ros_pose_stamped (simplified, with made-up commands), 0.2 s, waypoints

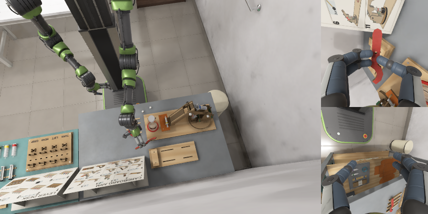R 235 -57 834, -13 48 -87, -15 86 49, 84, tips 0 -51 146, 12 50 147, -12 50 147. L 714 186 918, 74 29 -61, -62 -8 -78, 8, tips 0 13 129, 12 -12 131, -12 -12 131. Base. Camera 936 276 2096, -36 5 -93, 17 99 -1
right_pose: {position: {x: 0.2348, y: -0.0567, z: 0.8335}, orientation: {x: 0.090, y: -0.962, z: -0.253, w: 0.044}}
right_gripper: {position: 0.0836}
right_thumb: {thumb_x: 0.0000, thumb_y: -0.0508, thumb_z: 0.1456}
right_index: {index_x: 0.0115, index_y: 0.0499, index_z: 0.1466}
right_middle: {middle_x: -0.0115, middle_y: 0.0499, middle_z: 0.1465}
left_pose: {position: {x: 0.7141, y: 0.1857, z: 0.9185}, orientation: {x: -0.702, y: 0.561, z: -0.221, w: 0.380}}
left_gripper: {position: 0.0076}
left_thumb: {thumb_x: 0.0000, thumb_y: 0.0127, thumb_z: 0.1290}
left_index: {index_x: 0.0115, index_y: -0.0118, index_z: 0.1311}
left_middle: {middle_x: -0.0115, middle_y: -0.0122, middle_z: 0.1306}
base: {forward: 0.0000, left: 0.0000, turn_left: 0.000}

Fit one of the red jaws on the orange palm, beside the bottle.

right_gripper: {position: 0.0841}
right_thumb: {thumb_x: 0.0000, thumb_y: -0.0516, thumb_z: 0.1453}
right_index: {index_x: 0.0115, index_y: 0.0503, index_z: 0.1466}
right_middle: {middle_x: -0.0115, middle_y: 0.0504, middle_z: 0.1465}
left_pose: {position: {x: 0.7201, y: 0.2015, z: 0.9289}, orientation: {x: -0.771, y: 0.451, z: -0.228, w: 0.388}}
left_gripper: {position: 0.0000}
left_thumb: {thumb_x: 0.0000, thumb_y: 0.0082, thumb_z: 0.1270}
left_index: {index_x: 0.0115, index_y: -0.0075, index_z: 0.1289}
left_middle: {middle_x: -0.0115, middle_y: -0.0087, middle_z: 0.1289}
base: {forward: 0.0000, left: -0.0001, turn_left: 0.000}
